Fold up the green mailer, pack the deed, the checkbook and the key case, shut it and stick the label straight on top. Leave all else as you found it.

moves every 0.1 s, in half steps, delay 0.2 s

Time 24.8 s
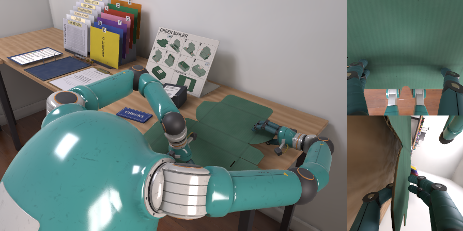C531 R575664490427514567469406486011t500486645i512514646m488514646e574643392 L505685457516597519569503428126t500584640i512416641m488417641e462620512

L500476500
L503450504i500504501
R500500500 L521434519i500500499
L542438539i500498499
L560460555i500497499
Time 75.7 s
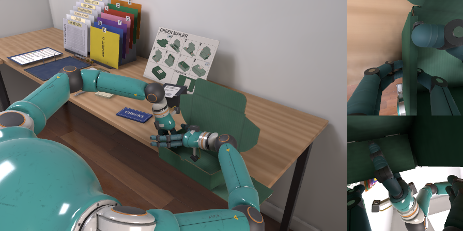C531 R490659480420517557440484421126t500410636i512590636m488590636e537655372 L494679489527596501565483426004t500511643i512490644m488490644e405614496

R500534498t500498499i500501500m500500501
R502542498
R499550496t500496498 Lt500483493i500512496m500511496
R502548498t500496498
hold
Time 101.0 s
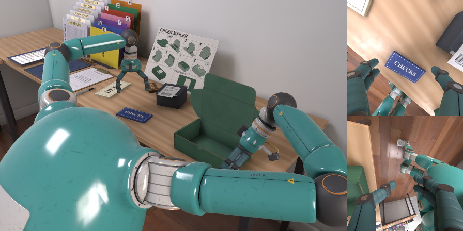C531 R536649421448586498458472414036t500473646i512526646m488526646e566606345 L450657571500600500600500504111t500565645i512436646m488437647e385603530

B525507501
B512503500
hold
hold
hold
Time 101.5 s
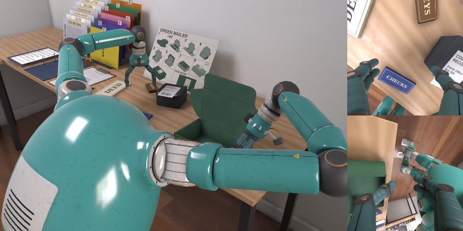C531 R543649435448585497458472413036t500473646i512526646m488526646e575606362 L457657585500600499600500505111t500565645i512436646m488437647e392603547

hold
hold
hold
hold
Re500488498 L466500531500514500500e487488496
L434500563500526500500
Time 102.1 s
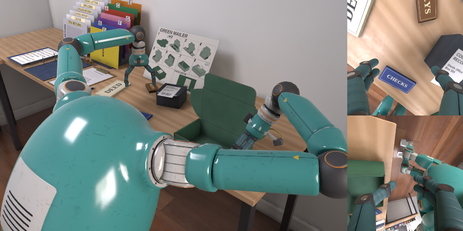C531 R542649434448586498458472413036t500473646i512526646m488526646e575606362 L456657584500600500600500505111t500565645i512436646m488437647e392603546

L416500578500532500500
L417504574498532502500
L421498573500532500500
L421500575500532500500
L419498575500532500500
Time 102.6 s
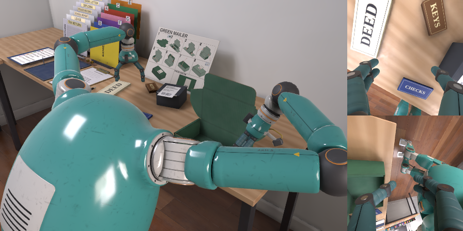C531 R542649435448586498458472413036t500473646i512526646m488526646e575605362 L440656599500600499599500483111t500565645i512436646m488437647e389603546

L421504573500532502500
L432524562502526502500
L446542550502518502500
L469532528
hold
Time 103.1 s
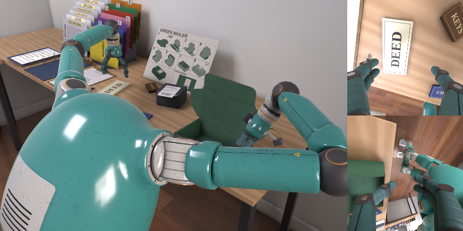C531 R542649435448586498458472413036t500473646i512526646m488526646e575605362 L420658618500600499590499457111t500565645i512436646m488437647e395607548

hold
L500500500
L500506502500500500500
L499532506
L499560510
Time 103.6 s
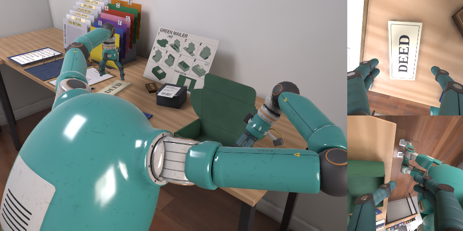C531 R542649434448586498458472413036t500473646i512526646m488526646e575605362 L416662621500600500589500454111t500565645i512436646m488437647e398609549

L499574510
L501572506
L500554502
L498534502
L500516500
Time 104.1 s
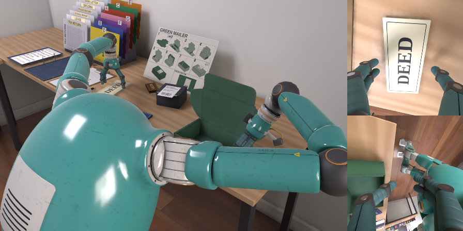C531 R542649435448586498458472413036t500473646i512526646m488526646e575605362 L416677623500600500589500454111t500565645i512436646m488437647e401616550

hold
hold
hold
Lt500491500i500509500m500508500
Lt500487500i500513500m500512500
Li500513500m500512500
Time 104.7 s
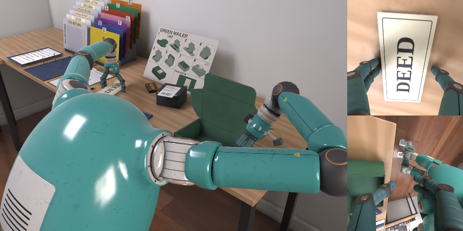C531 R542649434448586498458472413036t500473646i512526646m488526646e575605362 L416681623500600500589500454111t500565645i512436646m488437647e402618550

Lt500491500i500501500m500512500
Lt500497501m500505500
Lt500502501i500504500m500502500
Lt500495502i500511501m500507501
Lt500487502i500516501m500512501
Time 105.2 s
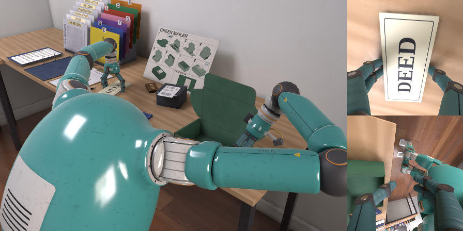C531 R542649434448586498458472413036t500473646i512526646m488526646e575605362 L416681623500600500589500454092t500556645i512446646m488447646e402618550

Lt500484501i500514500m500513500
Lt500481500i500516500m500515500
Lt500481500
Lt500481500
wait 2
L502454502
L504404499
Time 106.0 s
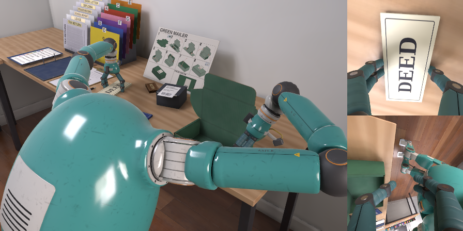C531 R542649434448586498458472413036t500473646i512526646m488526646e575605362 L416681623500600500589500454089t500556646i512450647m488449647e401618550

L510380485
L520392467
L530432452e445456481
L540472436e439466478
L548492425500498498500
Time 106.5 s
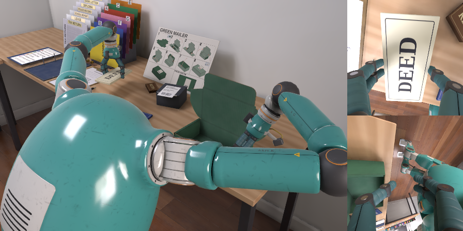C531 R542649434448586498458472413036t500473646i512526646m488526646e575605362 L419658619500600501589500454089t500556646i512450647m488449647e397608549

L557498414500488498500
L564498403500476498500
L565500398500470498500
L567498398500468498500
L567500398500466498500
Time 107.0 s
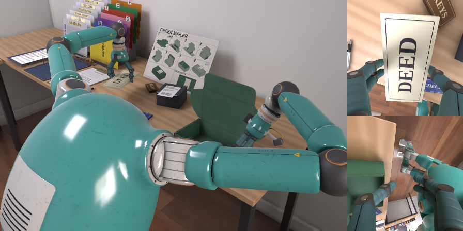C531 R542649435448586498458472413036t500473646i512526646m488526646e575605362 L433656596500600501594500465089t500556646i512450647m488450647e383602543

L567500398498466498500
L567498398498468498500
L567498400500468500500
L567500398500466500500e530496512
L565500398498466498500e536494513
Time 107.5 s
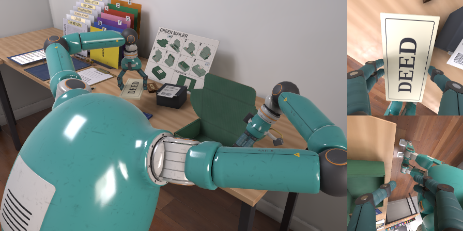C531 R542649435448586498458472413036t500473646i512526646m488526646e575605362 L451656569500600501600500494089t500556646i512450647m488450647e381600542

L565498400498466498500e545496516
L567500398498466498500e557498519
L565500400500466498500
L567500398500466498500
L565498398500466500500
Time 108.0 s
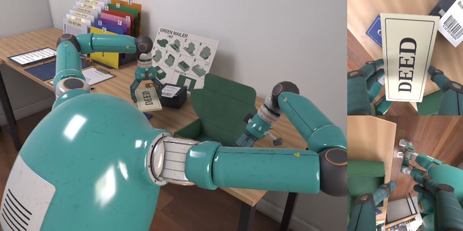C531 R542649435448586497458472413036t500473646i512526646m488526646e575605362 L468656542500600500597500525089t500556646i512450647m488450647e392599546

L567498398498466500500
L570500402498466498500e605492500
L574502405500468498500
L582502416500468498500
L591504425498468498500
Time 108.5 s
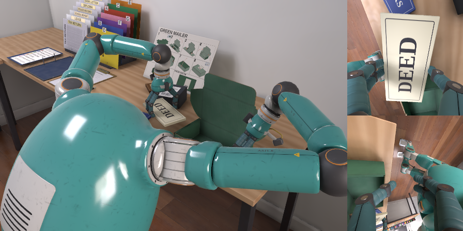C531 R542649435448586497458472413036t500473646i512526646m488526646e575605362 L484656518500600500586500550089t500556646i512450647m488450647e417599549

L596504431498472498500
L600504430500480498500e611494455
L600506430500490500500
L598506432
L598506432
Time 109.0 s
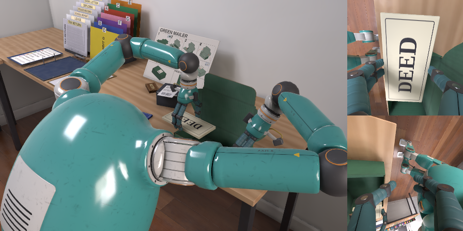C531 R542649435448586497458472413036t500473646i512526646m488526646e575605362 L511658495500600500570500571089t500556646i512450647m488450647e449599541

L585504442
L548502467
hold
L500498502
L498498502500500498500
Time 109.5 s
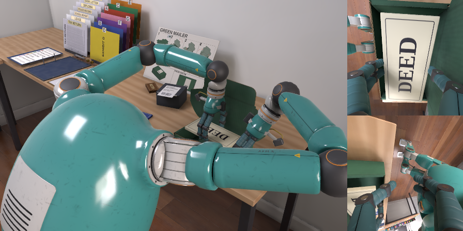C531 R542649434448586498458472413036t500473646i512526646m488526646e575605362 L531659482499600500570501572089t500556646i512450647m488450647e471600525

L500510500
L503542504
L503572506500502500500
L501584508500504500500
L501576506
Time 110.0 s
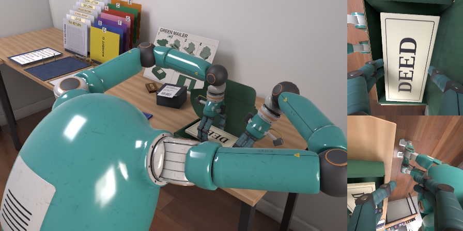C531 R542649434448586498458472413036t500473646i512526646m488526646e575605362 L531665482500600500570500572089t500556646i512450647m488450647e471602526

L501556504
L500532502
L500514500
hold
hold
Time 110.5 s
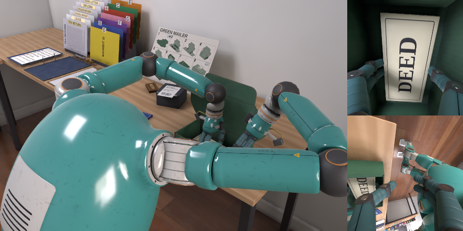C531 R542649435448586498458472413036t500473646i512526646m488526646e575605362 L531680484500600500571500571089t500556646i512450647m488450647e472612527

L500502500t500488500i500511500m500510500
Lt500497500i500502500m500502500
Lt500501500i500499500m500499500
Lt500502500i500497500m500497500
Lt500503500i500496500m500496500
Lt500504500i500493500m500493500
Li500492500m500492500
Li500492500m500492500
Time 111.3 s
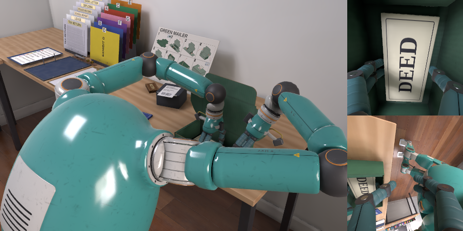C531 R542649434448586498458472413036t500473646i512526646m488526646e575605362 L531680484500600500571500571094t500559646i512448647m488448647e472612527

Li500496500m500494500
Lt500500499i500500499m500495500
L500486500i500502500
L500440500t500500499
L494396501m500498499
